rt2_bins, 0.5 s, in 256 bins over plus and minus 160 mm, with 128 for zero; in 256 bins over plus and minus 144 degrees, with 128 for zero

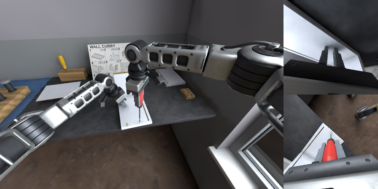R 483 37 967, 0 -2 -100, -95 32 -1, 27. L 598 140 833, 27 -28 -92, 73 69 1, 17. Base. Head 3 39. Camera 123 5 1293, 78 5 -63, 6 -100 0

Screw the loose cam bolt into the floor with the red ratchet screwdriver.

0 129 128 128 128 128 184 216 128 128 128 128 128 128 216 128 128 128 128 128
